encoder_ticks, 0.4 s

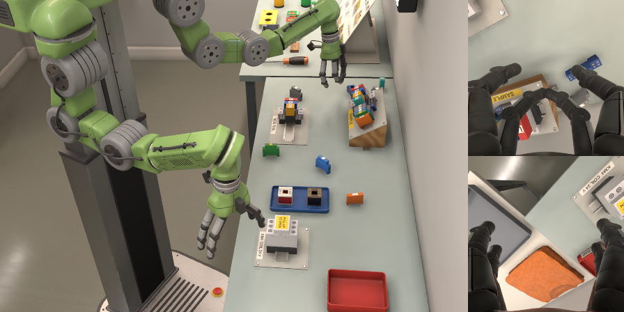R joints 1 -20 89 46 114 155 43, 486 -205 193, 0 0 -100, 35 94 0, 126, tips 18 -74 147, 18 74 147, -18 74 147, -18 -74 147. L joints 64 20 40 43 52 -123 -110, 354 672 103, 17 -1 -99, 0 100 -1, 63, tips 18 39 146, 18 -40 146, -18 -4 146, -18 4 146. Torso joints 794. Base. Camera 1037 -947 1142, -46 64 -62, 84 53 -7
2063,1823,3059,2576,3344,3812,2534,126,18,-74,147,18,74,147,-18,74,147,-18,-74,147,2778,2278,2500,2538,2636,652,797,63,18,39,146,18,-40,146,-18,-4,146,-18,4,146,794,0,0,2048

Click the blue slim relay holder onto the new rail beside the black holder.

2064,1823,3059,2576,3344,3812,2534,126,18,-74,147,18,74,147,-18,74,147,-18,-74,147,2771,2495,2294,2403,2458,979,997,63,18,40,146,18,-40,146,-18,36,115,-18,-35,115,794,0,0,2048
